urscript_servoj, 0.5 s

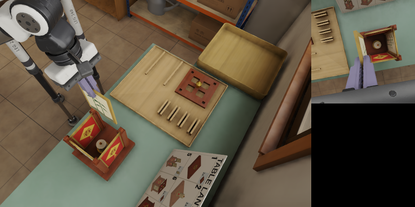R joints 55 113 -60 88 -73 104 26, 749 -28 403, 26 8 -96, 30 -95 0, 4. Torso joints 640. Base. Camera 1050 -83 875, -33 31 -89, 62 78 4
servoj([0.9527, 1.9677, -1.0513, 1.5429, -1.2698, 1.8180, 0.4541])
rq_move(246)
set_torso([0.640])
set_base([0.000, 0.000, 0.0000])

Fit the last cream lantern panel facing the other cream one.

servoj([0.9659, 1.9456, -1.0622, 1.5774, -1.2841, 1.7966, 0.4652])
rq_move(255)
